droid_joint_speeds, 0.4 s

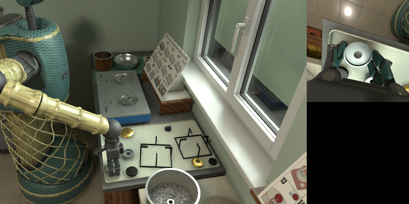R joints 137 53 18 112 -74 -53 10, 653 -432 23, 1 0 -100, -44 90 0, 70. Torso joints 553. Base. Camera 982 -1243 1006, -16 81 -57, 97 23 5

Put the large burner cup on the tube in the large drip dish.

[0.09, 0.00, -0.01, 0.02, 0.05, -0.06, -0.02, 0.45, 0.000, 0.000, 0.000, 0.000]
